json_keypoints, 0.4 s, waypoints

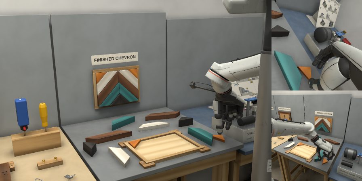R 463 34 62, 0 0 -100, 75 -66 0, 44, tips 21 34 176, 34 99 178, 8 99 178, -14 57 94, -30 55 84. Base. Camera -673 541 533, 96 -11 -24, -12 -99 -3
{"arm": {"points": [463.4, 33.9, 182.1, 439.1, 54.8, 62.1, 487.1, 12.9, 62.0], "thumb": [21.4, 33.9, 176.4], "index": [33.9, 98.7, 178.1], "middle": [8.5, 99.2, 177.7], "ring": [-13.7, 56.7, 93.7], "little": [-30.3, 54.9, 84.3]}, "base": [0.0, 0.0, 0.000]}

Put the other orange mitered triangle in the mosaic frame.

{"arm": {"points": [481.3, 34.9, 176.2, 460.4, 57.5, 56.3, 500.8, 12.3, 56.0], "thumb": [21.4, 36.4, 176.4], "index": [33.9, 97.1, 178.1], "middle": [8.5, 98.6, 177.7], "ring": [-13.7, 57.1, 92.3], "little": [-30.2, 55.4, 82.8]}}
